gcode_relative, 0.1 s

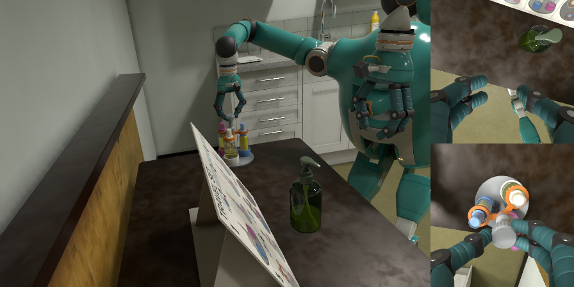R 402 -394 174, 1 -2 -100, 94 -33 2, 21, tips 0 -19 144, 12 19 145, -12 20 146. L 512 149 280, 9 -8 -99, -33 -94 5, 35, tips 0 27 145, 12 -26 146, -12 -25 146. Base. Camera 1116 398 527, -57 -72 -39, -75 65 -11

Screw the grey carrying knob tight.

T1 G91 G1 X0.3 Y0.4 Z-1.0 A0.1 B-0.2 C-12.8 S6.7
T2 G91 G1 X0.0 Y0.0 Z0.0 A0.0 B0.0 C0.0 S35.8
